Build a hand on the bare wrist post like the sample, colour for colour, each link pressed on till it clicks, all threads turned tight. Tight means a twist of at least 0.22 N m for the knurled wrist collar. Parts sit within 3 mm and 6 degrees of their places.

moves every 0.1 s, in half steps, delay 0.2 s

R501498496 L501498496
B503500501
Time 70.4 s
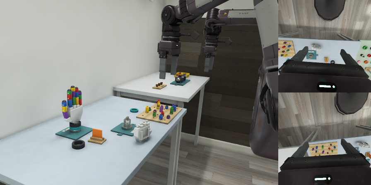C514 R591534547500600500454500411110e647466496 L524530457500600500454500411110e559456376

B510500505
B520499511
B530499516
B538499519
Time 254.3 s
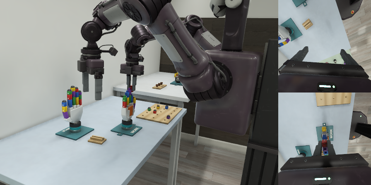C514 R488561523500600500591500458017e562478539 L455547440500600500554500416110e499474379

R503500503
hold
hold
hold
R504506499
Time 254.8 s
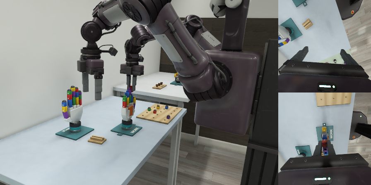C514 R488561523500600500591500458017e562478539 L455547440500600500554500416110e499474379

R504514499
R504514501
R504510501
R504508501
R504508501
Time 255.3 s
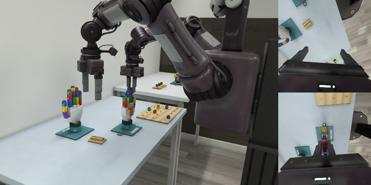C514 R488563523500600500591500459017e561479540 L455547440500600500554500416110e499474379

hold
hold
hold
R502508500
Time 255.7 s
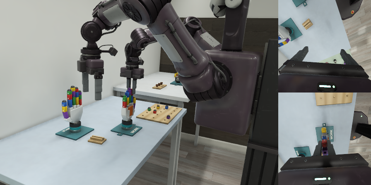C514 R488565523500600500591500459017e561480541 L455547440500600500554500416110e499474379

R502518500
R502524500
R502530500
R502530500
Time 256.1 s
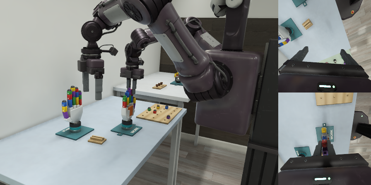C514 R488566523499600500591501458017e561480541 L455547440500600500554500416110e499474379

R504530501
R504530501498500498500
hold
R504526501498500498510
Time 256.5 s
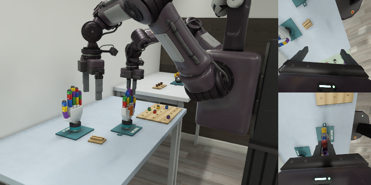C514 R488566523499600500591501458017e561481541 L455547440500600500554500416110e498474379

R504514501
R504502501
R504500501
R504498501
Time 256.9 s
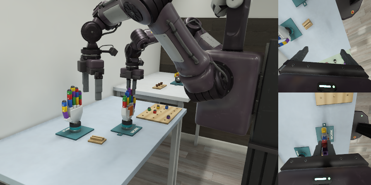C514 R488566523500600500591500458017e560481541 L455548440500600500554500416110e498474379

hold
hold
hold
hold
